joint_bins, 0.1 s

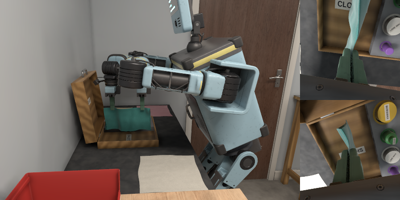R joints 121 27 -95 98 -84 87 -103, 495 -93 980, 0 0 -100, -10 -99 0, 2. L joints 122 1 -92 106 97 -86 99, 338 -78 981, -1 0 -100, -10 -100 0, 2. Torso joints 430. Base. Camera 384 982 1332, -8 -96 -28, -100 8 0

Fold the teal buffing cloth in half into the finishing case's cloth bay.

128 135 128 132 127 128 122 4 129 119 127 119 129 129 131 6 128 128 128 128
